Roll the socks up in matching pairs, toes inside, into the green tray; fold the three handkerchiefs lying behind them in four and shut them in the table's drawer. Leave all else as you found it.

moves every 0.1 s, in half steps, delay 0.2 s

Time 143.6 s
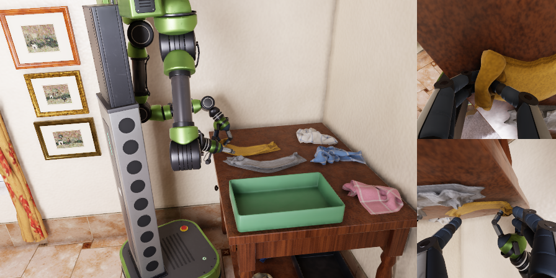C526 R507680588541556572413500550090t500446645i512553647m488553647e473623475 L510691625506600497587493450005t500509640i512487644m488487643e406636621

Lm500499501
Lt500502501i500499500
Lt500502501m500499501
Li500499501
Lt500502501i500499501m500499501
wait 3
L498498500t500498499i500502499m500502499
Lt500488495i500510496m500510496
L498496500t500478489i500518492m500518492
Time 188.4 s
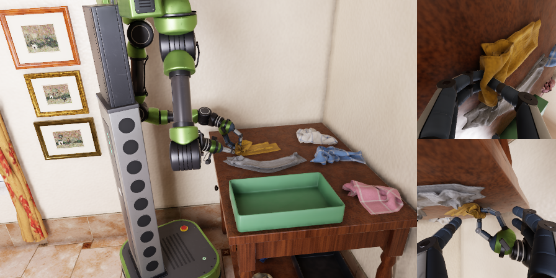C526 R507680588541556572413500550090t500446645i512553647m488553647e473623475 L528689615552583478576444467003t500509642i512489644m488489644e403636621

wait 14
L500496500503502508500
L498492500506502517500
L500486500511502526500
L498484500514500532500
L498480500518500536500
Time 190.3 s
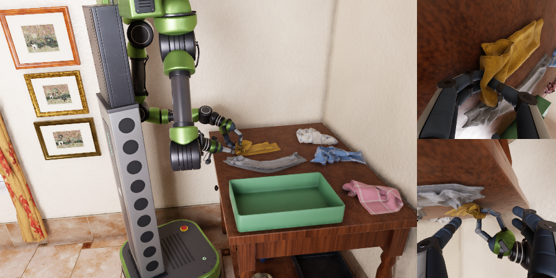C526 R507680588541556572413500550090t500446645i512553647m488553647e473623475 L528688615547585479578448466003t500509642i512489644m488490644e403636621

L498480502517498538500
L498480502519498541500
L498480504517498540500
L498480502517500540500i500520491
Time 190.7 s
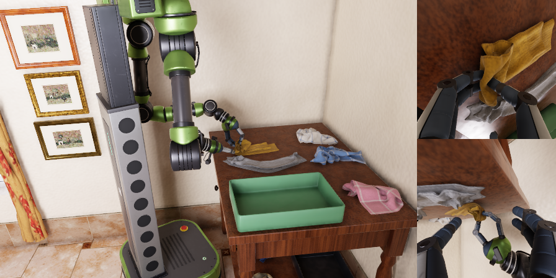C526 R507680588541556572413500550090t500446645i512553647m488553647e473623475 L528686615530594486586467462003t500509641i512489645m488489644e409637622

L498482502517500540500
L498482502517500540500t500478488
L498482502519500541500
L498482502517500540500
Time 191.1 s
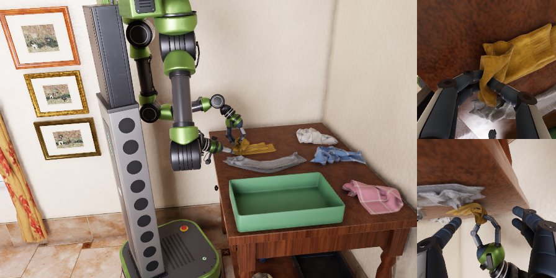C526 R507680588541556572413500550090t500446645i512553647m488553647e473623475 L527683615510599495591489460003t500509641i512489645m488489645e418637623

L498482500517500540500m500521490
L498482502517500540500i500521489
L498482500517500540500
L498482502517500538500
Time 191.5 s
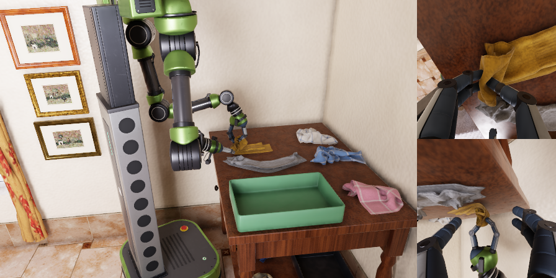C526 R507680588541556572413500550090t500446645i512553647m488553647e473623475 L526681616488599505591513460002t500508641i512488646m488489645e430637623

L498482500517500538500
L498484500516500536500t500479488
L496486500514500532500
hold
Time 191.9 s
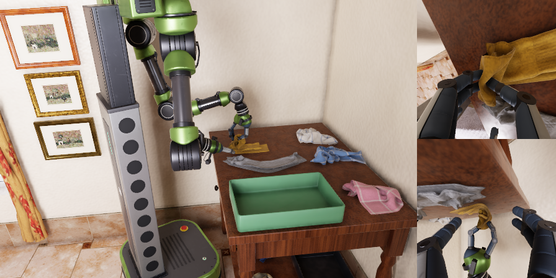C526 R507680588541556572413500550090t500446645i512553647m488553647e473623475 L526679616468594514586535462002t500507641i512488646m488488645e442635622

hold
L498496502i500522489
L498498502502500502500
hold
